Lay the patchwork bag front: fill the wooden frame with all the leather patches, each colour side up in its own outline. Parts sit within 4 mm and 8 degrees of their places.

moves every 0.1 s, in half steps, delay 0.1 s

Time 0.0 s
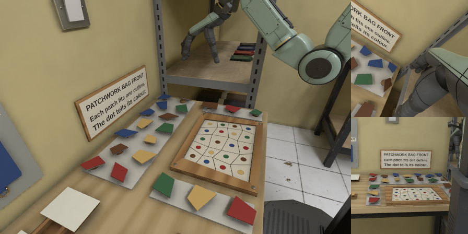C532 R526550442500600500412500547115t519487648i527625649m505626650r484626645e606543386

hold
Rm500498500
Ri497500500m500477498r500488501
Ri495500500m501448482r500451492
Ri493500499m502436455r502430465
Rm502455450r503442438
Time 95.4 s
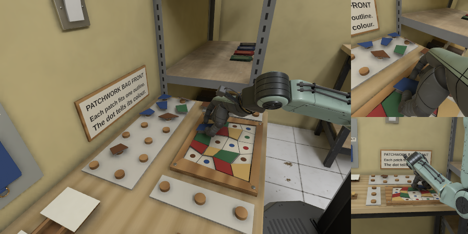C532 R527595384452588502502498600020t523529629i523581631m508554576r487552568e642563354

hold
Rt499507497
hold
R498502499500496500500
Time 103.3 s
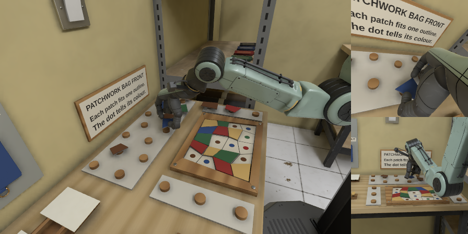C532 R495590383482598488436498577026t522525629i522587631m508554576r487551567e612560357

R560508412497436500500
R558508411497434500500
R560510410498434499500
R556512414498438499500
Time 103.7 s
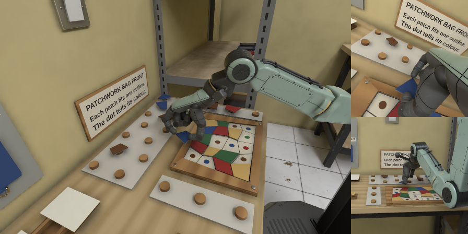C532 R508591363490598482407497538026t522525629i522587631m508554576r487551567e627563355

R551514421496442499500
R539514439496454499500
R524514463498472499500
R510512480498486499500
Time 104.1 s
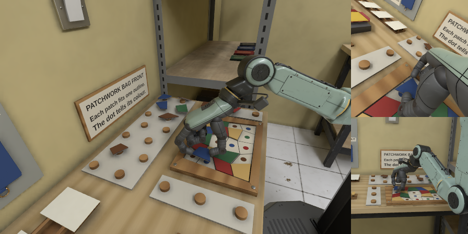C532 R519594348497598479400498501026t522525629i522587631m508554576r487551567e633563354

hold
R500502500
hold
hold
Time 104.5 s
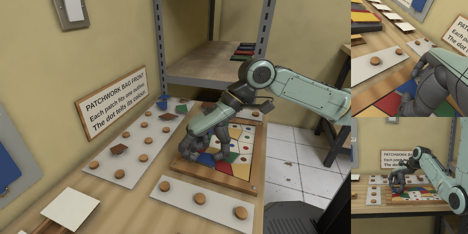C532 R520595346499598478400498497026t522525629i522587631m508554576r487551567e633563354

R500502500
R503504500500502500500
R503506500
hold
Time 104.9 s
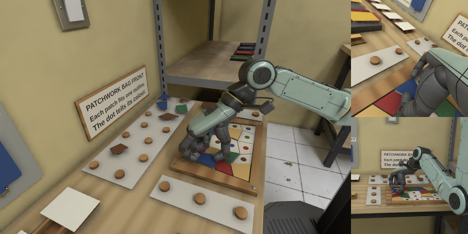C532 R520595346498598478400498498026t522525629i522587631m508554576r487551567e634563354

R500504500
hold
hold
hold
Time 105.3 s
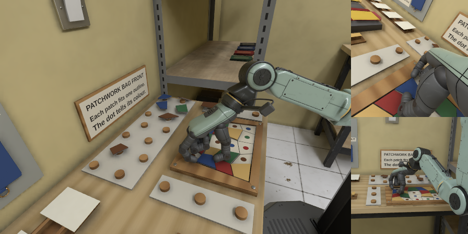C532 R520596346498598478400498498026t522525629i522587631m508554576r487551567e634563354

hold
hold
R500498500
R502498501
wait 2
Rt500507498r500501500
Rt500503499i501497499
Rt500499500i500501500r500499500
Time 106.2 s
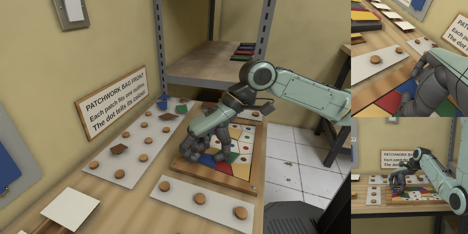C532 R520596346498598478400498498026t522525629i522587631m508554576r487551567e634563354

Rr500499500
hold
Rt500497500i500503500m500499504r500499504
Rm500498508r500499506
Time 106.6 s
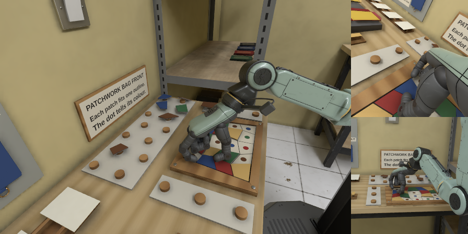C532 R520596346498598478400498498028t522524629i522588631m508554577r487550568e634563354

Rm500498509r500498509
Rm500500507r500499507
R500496500m500501505r500499505
R500492500t500501500m500501504r500500503
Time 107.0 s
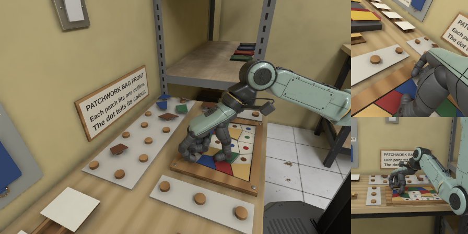C532 R520596346498598478400498498030t522522629i522590631m508552586r487548577e634563354

R500488500
R500484500i500499500
R490480503500504500500t500504500i500496500
R478480506500508500500t500505500i500495500
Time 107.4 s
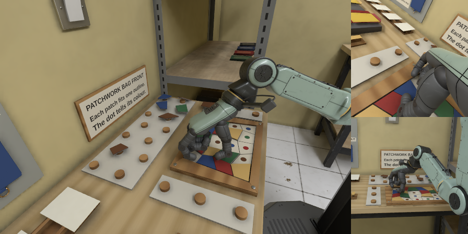C532 R520593346498598478400498498029t522523629i522590631m508553589r487548579e632563354

R451484511500518500500t500504500i500495500
R424488517500530500500t500503500
R402488523500538500500t500500499i500498499
R392492525500542500500t500498500i500499500
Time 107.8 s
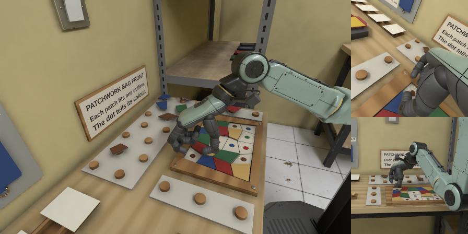C532 R504589350494598479402498519021t522528629i523584630m508553589r487548579e619562355

R388494527502544501500t500501500
R388496527502544501500t500502500i500498500m500500499
R388498527500544503500t500500499i500499500m500499500
R386502526500546503500t500501500i500501500
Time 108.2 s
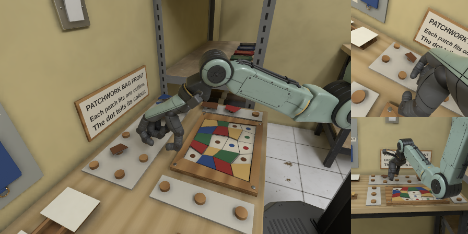C532 R482589355489598481411499546020t522528629i523583630m508553589r487548579e598556355

R395506525502542501500i500501500m500500501
R406506521503538502500
R427510517503530502500
R452514513502520501500
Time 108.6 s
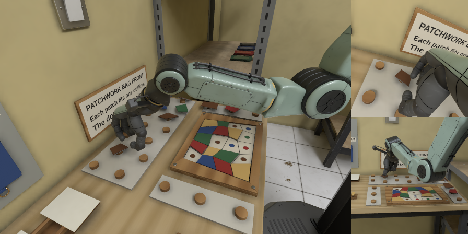C532 R460590361483598486429498570020t522529629i523583631m508552590r487548579e578546352

R477514507502510501500
R492506501
hold
hold
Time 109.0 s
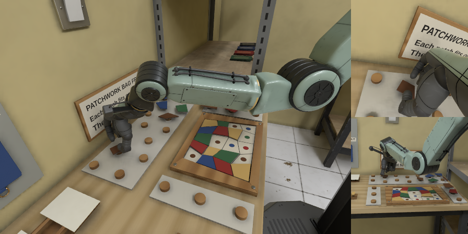C532 R455592362482598487434498575020t522529629i523583630m508552590r487548579e575544352

R502502501
hold
hold
R500500500
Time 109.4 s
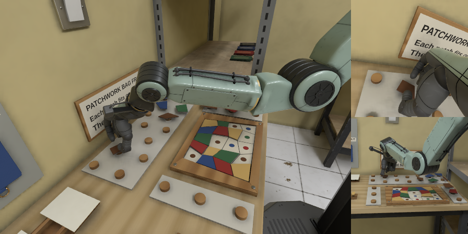C532 R455592362482598487434497575020t522529629i523583630m508552590r487548579e575544352

R500502500
hold
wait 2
R501506498500502500500
R501512498
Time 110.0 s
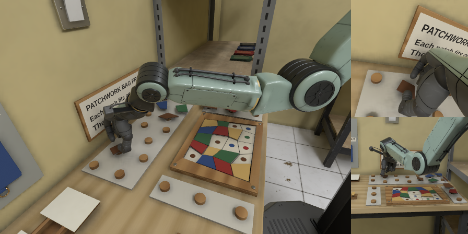C532 R455592362482598488434497575020t522529629i523583630m508552590r487548579e575544352

R501514498
R501512498
R501510498
R500506500t500502500i500498500
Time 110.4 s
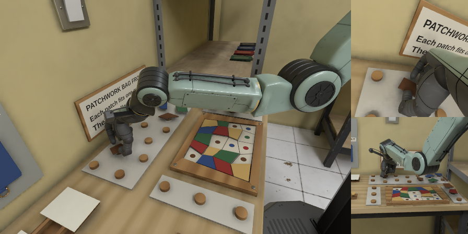C532 R456595362482598488434497575020t522529629i523583630m508552590r487548579e575544352

Rt500505500i501495500
hold
Ri501495500
Rt500497500i500499500
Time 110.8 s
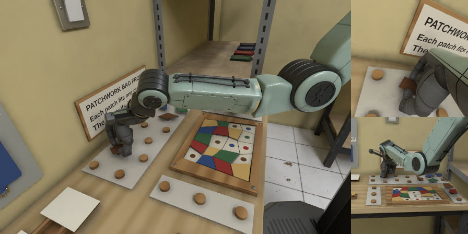C532 R456596362482598488434497576014t522533629i523579631m508552590r487548579e575544352

Rt500500499i500497499m500500498r500500499
Rt501504498i501495498m500499496r500500497
Rt501508497i501493497r500500496
Rm500500496
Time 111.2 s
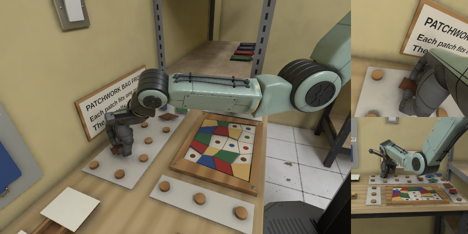C532 R456596362482598488434497576014t523532629i524578631m508552587r487548577e575544352

R500496500i501491497m500500496r500500497
R500492500m500500496r500500497
R500486500m500500496r500500497
R503482500m500500496r500501497
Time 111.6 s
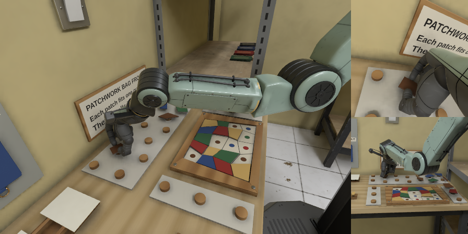C532 R456594362482598488435497576014t523532629i523578631m508552582r487548573e575544352

R512482504500504500500m500500496r500501497
R530486510500508500500
R561490519500518500500m500501498r500501497
R592494525500526500500
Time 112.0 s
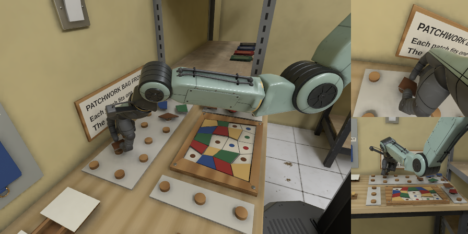C532 R463591364481598489440497580014t523532629i523578631m508552578r487550569e581548352

R611494530500532500500
R621496533500536500500t499507497m500501498r499502499
R623500534500536497500
R623502534500536497500
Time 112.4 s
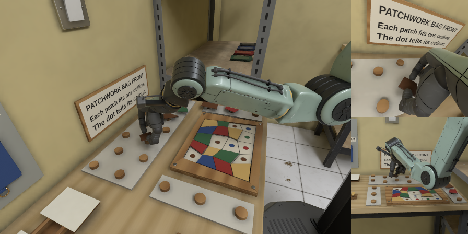C532 R485590370478597493459497591015t523532629i523578631m508553576r486551567e599557352

R622504535500538497500
R623504534500538497500
R623506534501536498500
R623508534502536497500
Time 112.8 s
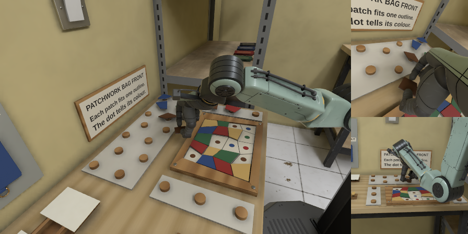C532 R515590379477597500489498599015t522532629i523578631m508554575r486552567e618562353

R624510535501538496500
R622510535500538497500
R614512532500534497500
R602512528501530498500
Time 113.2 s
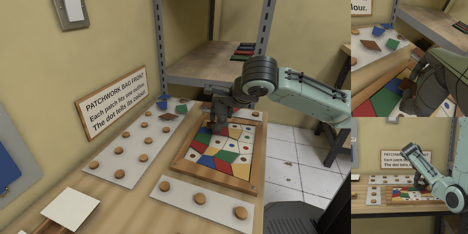C532 R538592385478597505513498599015t522532629i523578631m508554575r486552567e635563354

R574514519501524498500
R543516513500514497500
R518512506500506497500
hold
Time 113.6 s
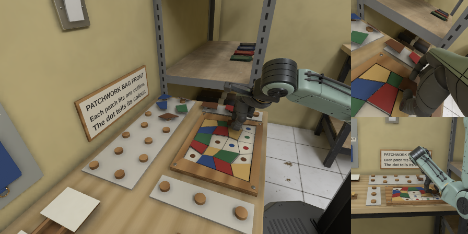C532 R552595389479597508527498596015t522532629i523578631m508554575r486552567e643563354

R500500500
hold
hold
hold
hold
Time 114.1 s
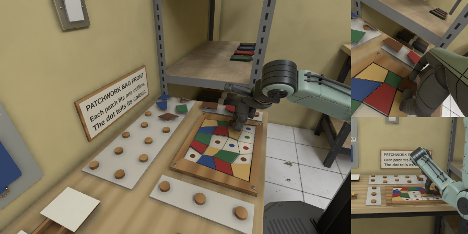C532 R552595389480598508527498596015t522532629i523578631m508554575r486552567e643563354

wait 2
R500502497501504498500
R501504496501508498500
R500504497
hold
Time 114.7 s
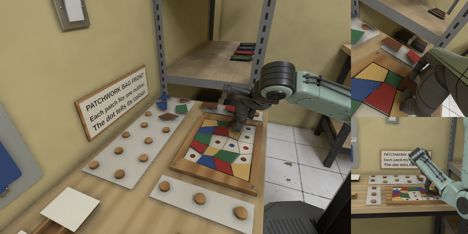C532 R552595389481598510530497595015t522532629i523578631m508554575r486552567e641563354

R500502500
hold
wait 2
Rt500504499i501495498
Rt499500500i500499500
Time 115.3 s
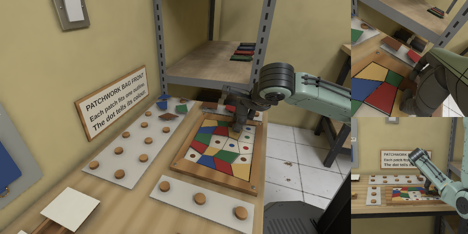C532 R552596389481598509531497595015t522532629i523578631m508554575r486552567e641563354

Rt500499500i500501500
hold
Rt501498500i500502500
Rt500496500i499505500m500499506r500498505
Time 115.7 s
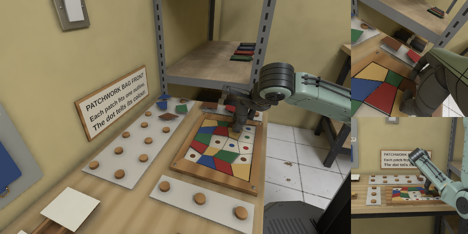C532 R552596389481598509531497595016t522531629i523579631m508554575r486552567e641563354

Ri499506499m500498509r500499506
Ri499504499m500499510r501499506
Rt500500499m500500507r501499506
Rm500501505r500498505
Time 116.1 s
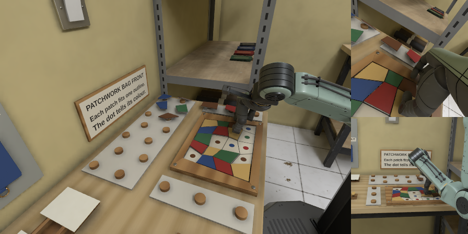C532 R552596389481598509531497595021t522528629i522585631m508552587r487550576e641563354

R500498500r500498505
R500494500m500500502
R500488500
R500482500
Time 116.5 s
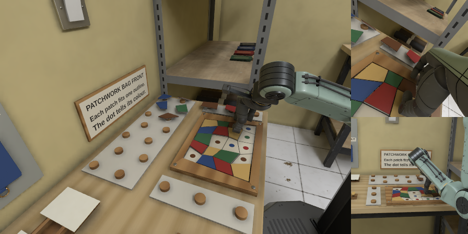C532 R552594389481598509531497595021t522528628i522585631m508552589r487548580e641563354

R498480506t500496500i500503500
R492478517500500497500t500494500i499505500
R481480541496502492500
R468484568494504488500t500498500
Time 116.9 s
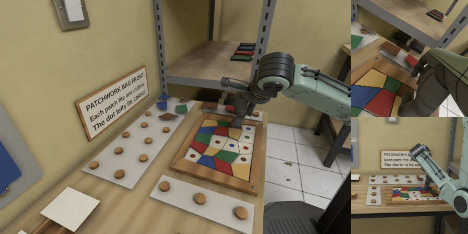C532 R550590393483598508531497595029t522523628i522589631m508552589r487548580e636563354

R458490591495504484500
R454494603495504481500
R455500604495504481500
R457504598495504484500
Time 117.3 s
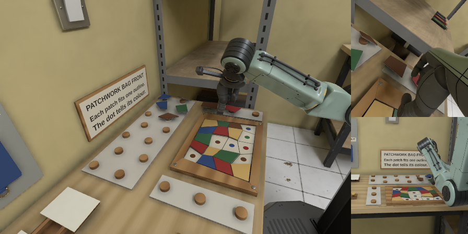C532 R541589414497600503533498594029t522523628i522590631m508552590r487548580e615561360

R465510579495504486500
R477516550497502490500
R488516526
hold
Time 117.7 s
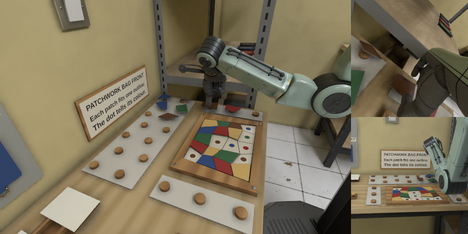C532 R536592427505600500535499594029t522523628i522590631m508552590r487548580e604558366

R500502500
hold
hold
R498506499
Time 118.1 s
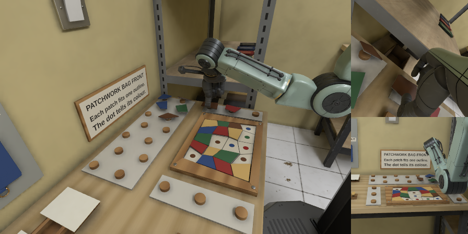C532 R536592427504600500535498594029t522523628i522590631m508552590r487548580e604558366

R498512496501502498500
R499514494
R500512497
R500510500
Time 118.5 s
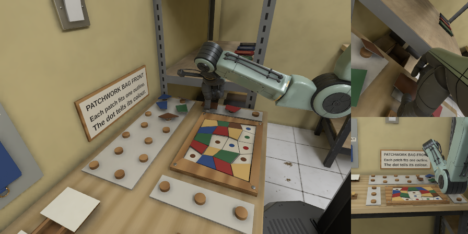C532 R536595426505600501536497593029t522523628i522590631m508552590r487548580e604558365

R500506500t500502501i500499500
Rt500505501i500495500
Rt500504500
Rt501503500i501495500
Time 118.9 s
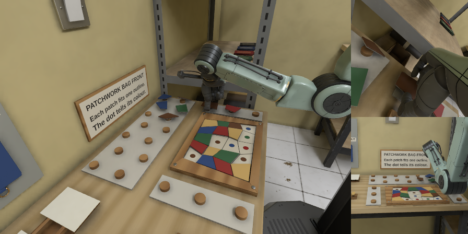C532 R536596426505600501536497593024t522526629i522586631m508552590r487548580e605558365

Rt500502500i500499500
Rt500502499i500497499m500500499r500500499
Rt500504498i501494498m500500496r500500497
Rt500507498i501492497r500500496
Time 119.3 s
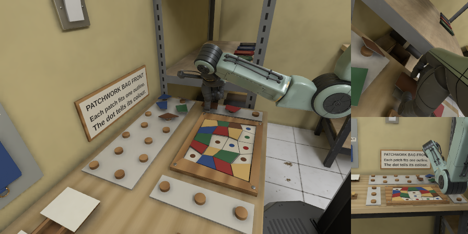C532 R536596426505600501536498593024t522526629i522585631m508552588r487548579e605558365

Rm500500496r500500496
R500496500t500508498i501491497m500500496r500500496
R500492500m500500496r500500497
R500486500t501508497m500500496r500501497
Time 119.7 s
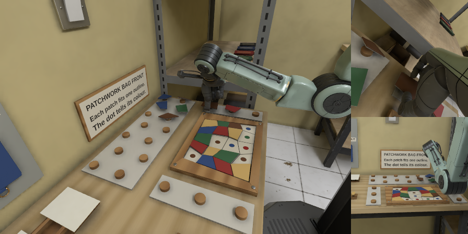C532 R536595426505600501536497593024t522526629i522585631m508552582r487548573e604558365

R501482498500498500500m500500496r500501497
R500482493500492500500
R500484480499480502500m500500497r500501497
R498488450499460502500
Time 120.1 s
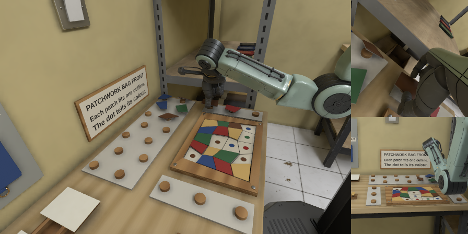C532 R536591423504600501525498597024t523526629i522585631m508553578r487550569e606558364

R497492425500444500500m500501498r500501498
R497496409500432500500
R496498401500426500500m500501499r500502499
R495500398500422500500
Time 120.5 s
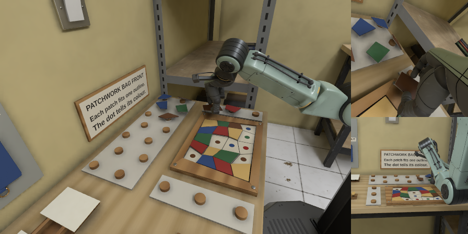C532 R535590402504600504473497596024t523526629i522585631m508554576r487551568e622562357

R494504400499422502500
R494508400497422500500
R494510400497424500500
R495512405497428500500
